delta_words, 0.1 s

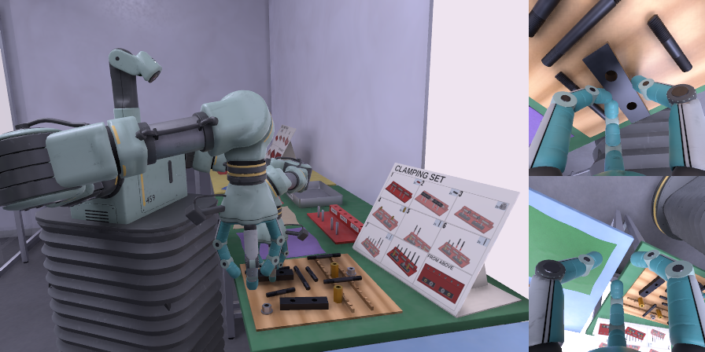R -30 276 577, 0 100 0, -9 0 100, 40, tips 0 -29 147, 24 14 147, -24 14 147. L 4 455 951, -1 100 0, 7 0 -100, 21, tips 0 28 147, 6 -13 141, -7 -13 141. Base. Camera 486, -1 20 98, 100 3 0

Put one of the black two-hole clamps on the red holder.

R right 0 close 1t500500500i500500500m500500500 L up 6 close 15t500482493i498510497m503509497 B500500500
